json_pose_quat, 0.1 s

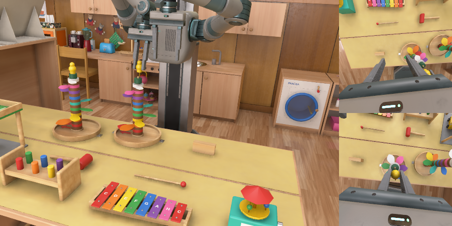R 574 86 343, 26 1 -97, 8 -100 1, 30. L 674 262 426, 0 0 -100, 18 -98 0, 76. Base. Camera 1709 724 639, -86 -36 -37, -40 91 4
{"right": {"position": [0.574, 0.086, 0.343], "rotation": [0.002, -0.991, -0.039, -0.130], "gripper": 0.030}, "left": {"position": [0.674, 0.262, 0.426], "rotation": [0.000, 0.996, 0.092, 0.001], "gripper": 0.076}, "base": [0.000, 0.000, 0.000]}

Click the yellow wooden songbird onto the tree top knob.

{"right": {"position": [0.574, 0.090, 0.336], "rotation": [0.005, -0.991, -0.030, -0.130], "gripper": 0.021}}
